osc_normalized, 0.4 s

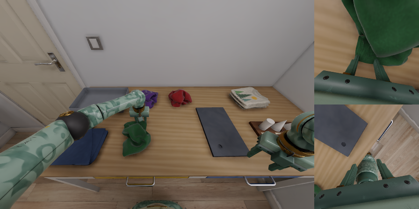R 274 -381 170, -1 0 -100, -66 -75 0, 57. L 561 103 14, 0 0 -100, 1 100 0, 43. Base. Head 0 46. Camera 145 0 598, 70 0 -72, 0 -100 0

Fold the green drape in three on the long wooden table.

[0.000, 0.000, 0.000, 0.000, 0.000, 0.000, -0.04, -0.002, 0.002, -0.001, 0.000, 0.000, 0.000, 0.36, 0.000, 0.000, 0.000, 0.000, 0.000]
